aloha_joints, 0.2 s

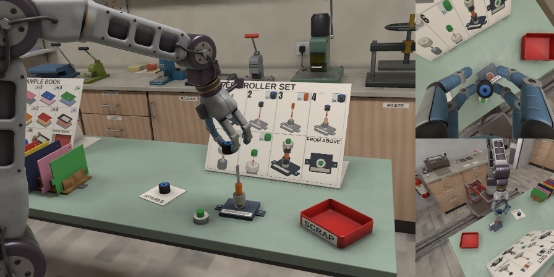R joints 33 7 104 0 47 90, 777 -297 192, 31 -20 -93, -54 -84 1, 43, tips 19 -29 146, 18 29 146, -18 22 147, -18 -21 147. Torso joints 279. Camera -91 -617 552, 85 38 -35, 38 -92 -8
[0.570, 0.122, 1.822, -0.006, 0.822, 1.571, 0.34, 0.019, -0.029, 0.146, 0.018, 0.029, 0.146, -0.018, 0.022, 0.147, -0.018, -0.021, 0.147, 0.279]

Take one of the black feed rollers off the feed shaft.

[0.494, 0.093, 1.889, -0.001, 0.784, 1.558, 0.34, 0.019, -0.029, 0.146, 0.018, 0.029, 0.146, -0.018, 0.005, 0.141, -0.018, -0.006, 0.142, 0.279]
